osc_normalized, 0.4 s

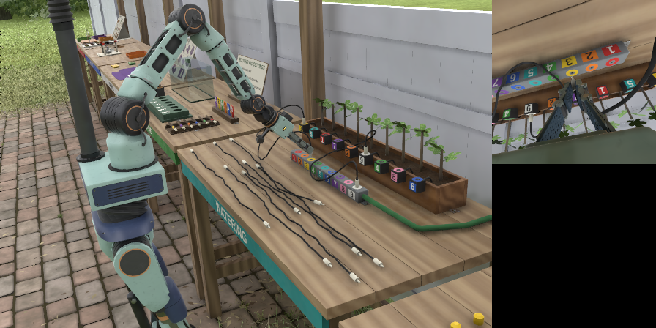R 666 99 950, 70 0 -71, 0 100 0, 10. Base. Camera -160 -1485 1595, 32 87 -36, 92 -38 -9

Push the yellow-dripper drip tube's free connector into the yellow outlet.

[-0.009, -0.001, -0.095, 0.008, 0.006, -0.002, 0.99, 0.000, 0.000, 0.000]
